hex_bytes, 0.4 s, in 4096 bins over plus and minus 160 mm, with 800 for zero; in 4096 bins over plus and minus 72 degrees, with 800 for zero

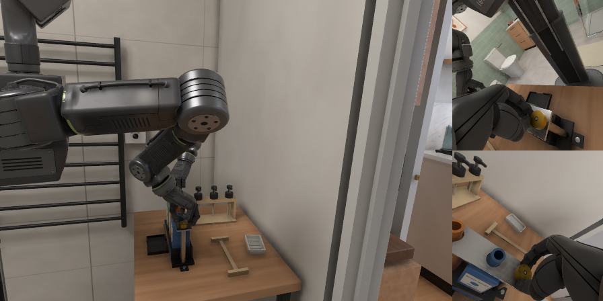R -101 388 742, -1 100 0, 99 1 15, 17, tips 10 23 104, 19 52 105, 8 53 104, -9 36 47, -18 35 43. L -161 386 957, 1 100 0, 34 0 94, 0, tips 9 -45 97, 19 -51 105, 5 -50 105, -8 -36 47, -18 -35 43. Base. Camera 517, 1 23 97, 100 -4 0

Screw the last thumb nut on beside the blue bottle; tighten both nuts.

8107FE8017FC7FD81DF1C7336308E88188B98448358CF86C8008008008008008007FE7FF796800800800FB67F18AB85281379D83280F79B82B800800800800800800800800800
